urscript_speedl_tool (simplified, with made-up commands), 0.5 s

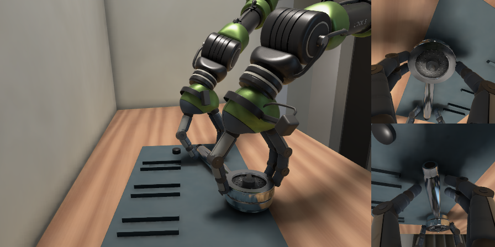R 37 232 554, 9 96 -28, 94 0 33, 39, tips 0 -29 145, 12 27 147, -12 27 147. L 95 216 386, 0 100 0, -94 0 -33, 73, tips 0 45 145, 12 -46 146, -12 -46 146. Camera 268, -1 29 96, 100 4 0

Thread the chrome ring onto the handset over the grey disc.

right: speedl(in_tool([0.000, 0.000, 0.000, 0.00, 0.00, 0.00]), a=5)
right: rq_move(199)
right: set_thumb([0.000, 0.012, 0.000])
right: set_index([0.000, -0.014, 0.000])
right: set_middle([0.000, -0.014, 0.000])
left: speedl(in_tool([0.000, 0.000, 0.000, 0.00, 0.00, 0.00]), a=5)
left: rq_move(137)
left: set_thumb([0.000, 0.000, 0.000])
left: set_index([0.000, 0.000, 0.000])
left: set_middle([0.000, 0.000, 0.000])
